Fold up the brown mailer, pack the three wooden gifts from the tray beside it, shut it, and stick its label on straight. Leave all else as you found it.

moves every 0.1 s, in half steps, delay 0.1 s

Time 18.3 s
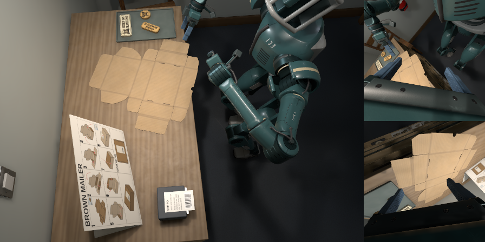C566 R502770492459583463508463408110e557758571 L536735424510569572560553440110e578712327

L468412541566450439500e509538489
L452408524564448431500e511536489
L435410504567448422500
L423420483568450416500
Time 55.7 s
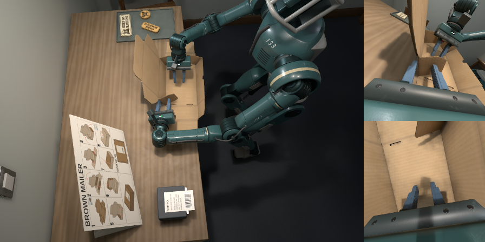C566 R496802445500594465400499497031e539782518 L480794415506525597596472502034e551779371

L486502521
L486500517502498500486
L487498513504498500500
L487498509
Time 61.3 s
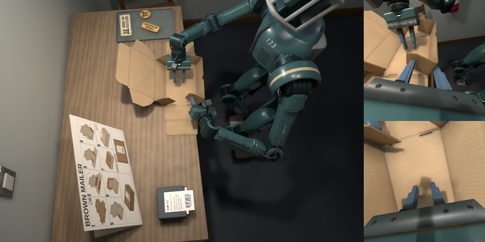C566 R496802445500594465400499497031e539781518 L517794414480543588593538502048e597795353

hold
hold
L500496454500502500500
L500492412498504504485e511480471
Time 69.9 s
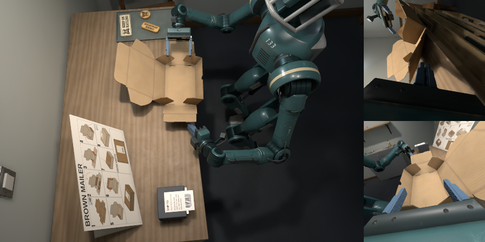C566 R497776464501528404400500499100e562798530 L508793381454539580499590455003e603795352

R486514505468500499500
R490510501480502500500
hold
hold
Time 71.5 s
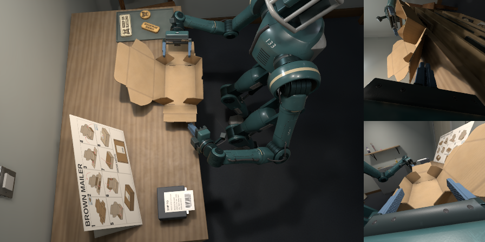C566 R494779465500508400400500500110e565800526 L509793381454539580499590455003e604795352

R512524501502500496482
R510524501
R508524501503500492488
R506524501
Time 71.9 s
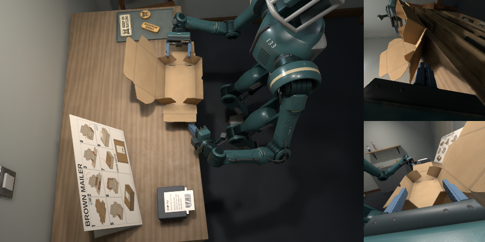C566 R497780465500507400400497499090e568801526 L509792381454539580499590455003e604795352

R506524501503500494489
R504526500505500494500
R502524500504500496491
R502526500504500496500
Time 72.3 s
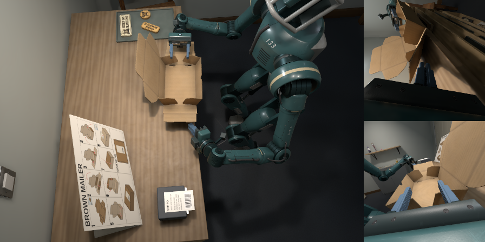C566 R498781465500507400400498500067e569802526 L509793381454539580499590455003e604795352

R500524500502500496490
R500528500504500496500
R500524500504500498491
R500528500
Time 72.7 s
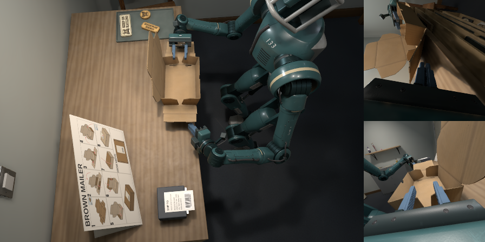C566 R498783465500507400400499500044e570802526 L509792381454539580499590455003e604795352

R500524500502500496491 L496498502502500500513
R500530500 L479486508510498501500
R500526500504500498492 L462476519520498502521
R500532500 L460474525522498502500
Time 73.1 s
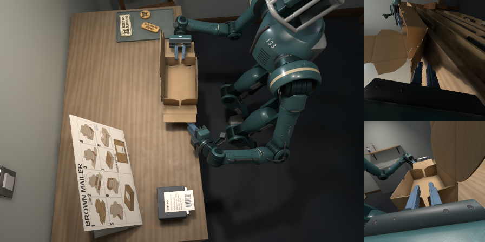C566 R498785465500507400400499500022e570803526 L507791382453536580499591458015e602795352

R502534500 L465478527520498500517
R502534500 L471482528520496500500
L471490530518496502517
L473494532516496501500
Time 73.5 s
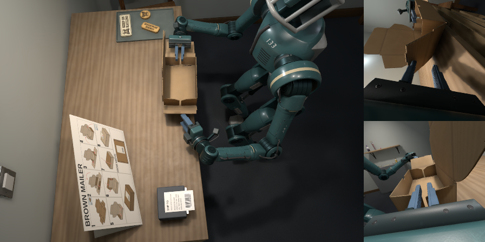C566 R497786465500506400400496500015e570803526 L500786387451523584499596474041e596798357

L473494534514496501514
L472494546514498499500
L471492558516500499507
L472490566514500499500e478516548
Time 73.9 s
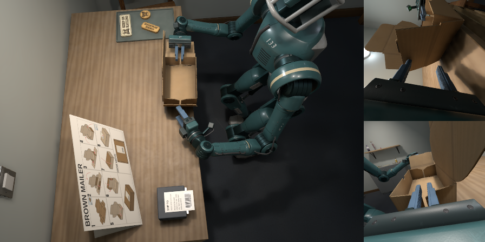C566 R497786465500506400400496500015e570803526 L494784395449512585498599485063e592800363

L474492564512498499500e482514545
L484496541
L493500513502500500500
hold
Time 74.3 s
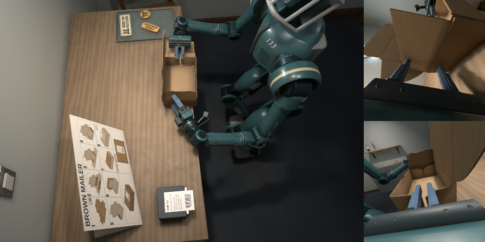C566 R497786465500506400400496500015e570803526 L490782408449505586498600494069e588803372

hold
L498502502
hold
R504532500505498492504 L497500506492500499509
R504528500 L497494516482500498500
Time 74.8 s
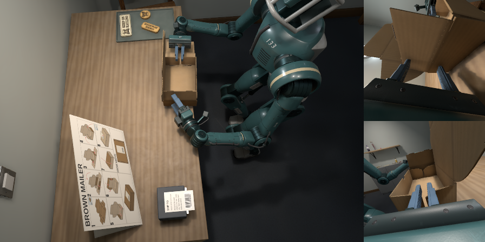C566 R497786465500506400400496500015e570803526 L490782408449504586498600494069e588803372

R502526500507500495500 L496492522472500500513
R502522498506500497500 L494496520466500499500
R502520498 L495500516464500499500
R502516498506498499500 L497504516462500499500
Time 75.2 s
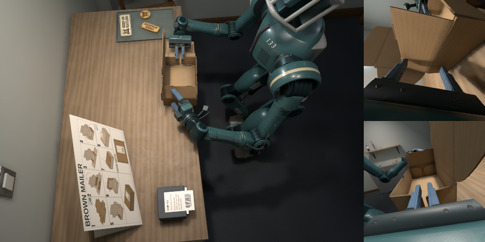C566 R497786465499506400400496500017e571803526 L489781411449521583499597475082e586800367

L497506516462500499500
R502514498504500498500 L497508514462500499500
L497512512464500499503
L497514512462500499500
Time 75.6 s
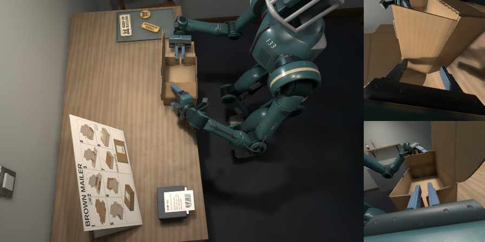C566 R498786465500508400400495500017e570803526 L489782414449544574499586448082e580796361

L497514512462500499496
L495514510464500499500
L495514508464500499492
L495516506462500499500
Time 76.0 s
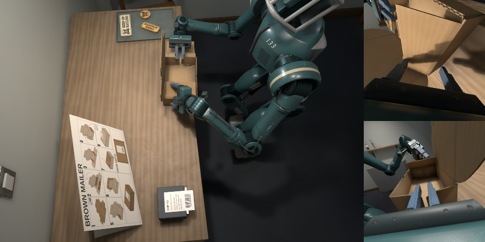C566 R498785465500508400400495500017e570803526 L488784416449563559500568426080e573791359

L497516506462500499496
L497516506462500499500
L496518504462500499494
L496524502462500499500
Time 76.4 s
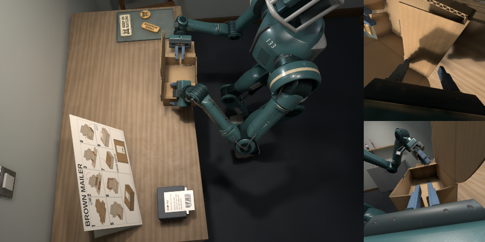C566 R498785465500508400400495500017e570803526 L488787418450578538500544410073e566786360

L494530495466500497490
L495534493470500497500
L495536490476498498489
L497538492482498498500
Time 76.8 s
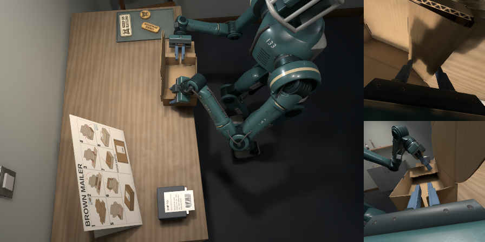C566 R498785465500508400400495500017e570803526 L487792417450585517500519402057e560783362

L495532490482500498489
L497522490480500498500
L499512490482500498488
L501508490
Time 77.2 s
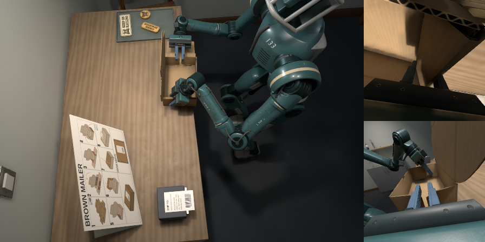C566 R498785465500508400400495500018e570803526 L487798415451587504501505400038e559783363

L501504488498500500488
L503500488
L503496488500500500490
L501498488500500500493
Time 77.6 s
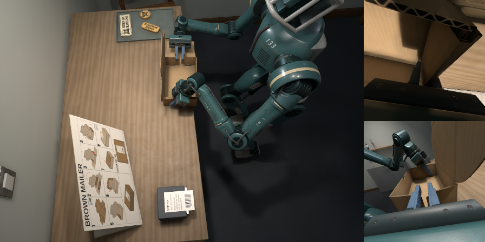C566 R498785465500508400400495500018e570803526 L487799413452587500501501400018e560782362

R500516500 L499500492500500500497
hold
L498498496500500500488
hold
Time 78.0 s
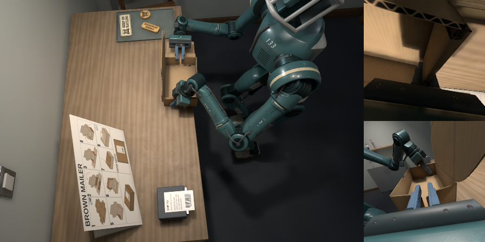C566 R498786465500508400400495500018e570803526 L488799412452588500501501400010e560782361

hold
hold
L498506498502500500500
L498516498
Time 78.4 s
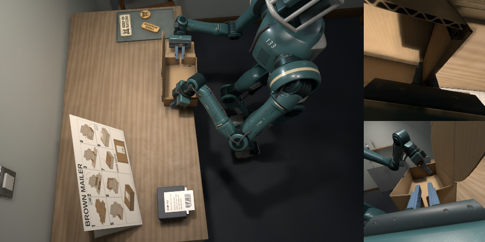C566 R498786465500508400400495500018e570803526 L488799411452588499501500400009e560782361

L498522498
L498532498
L498540498
L498546498
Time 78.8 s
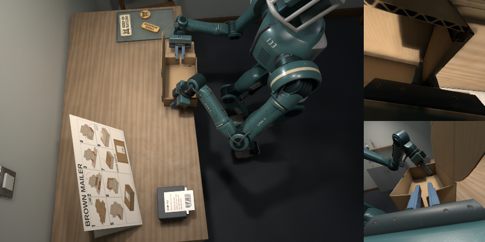C566 R498786465499508400400495500018e570803526 L488799411450587499501500400009e561783361

L498544500
hold
hold
L496504500500500500500
hold
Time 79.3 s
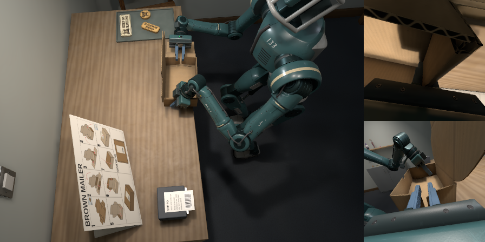C566 R498786465500508400400495500018e570803526 L488801411450587499501500400009e561783361

hold
hold
L498502500
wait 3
L498502500500500500510
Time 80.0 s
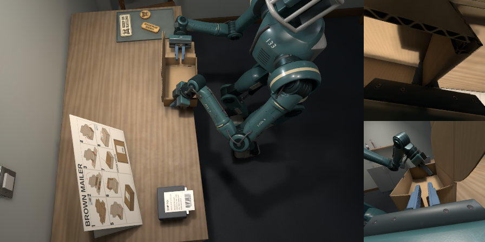C566 R498786465500508400400495500018e571803526 L487801411450587499501500400009e561783361

L498502500500500500504
hold
L498514500500500498500
L498534500500500496500
